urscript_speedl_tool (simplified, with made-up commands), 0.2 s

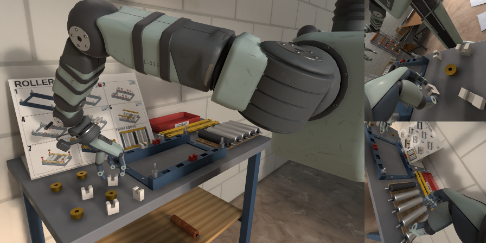R 296 190 949, 0 100 -1, -93 0 36, 59, tips 13 4 104, 18 76 105, 3 75 105, -10 76 102. L -183 346 608, 1 100 0, -98 1 -18, 18, tips 13 -18 105, 13 -60 106, 5 -36 62, -8 -34 55. Base. Camera 375, 1 29 96, 100 -2 0

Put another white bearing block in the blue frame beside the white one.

right: speedl(in_tool([0.000, 0.000, 0.000, 0.00, 0.00, 0.00]), a=5)
right: rq_move(66)
right: set_thumb([0.000, 0.000, 0.000])
right: set_index([0.000, 0.000, 0.000])
right: set_middle([0.000, 0.000, 0.000])
right: set_ring([0.000, 0.000, 0.000])
left: speedl(in_tool([0.000, 0.002, 0.004, 0.00, 0.00, 0.00]), a=5)
left: rq_move(205)
left: set_thumb([-0.005, 0.010, 0.000])
left: set_index([0.000, 0.014, 0.000])
left: set_middle([0.000, -0.005, 0.001])
left: set_ring([0.000, 0.000, 0.000])
set_base([0.000, 0.000, 0.00])
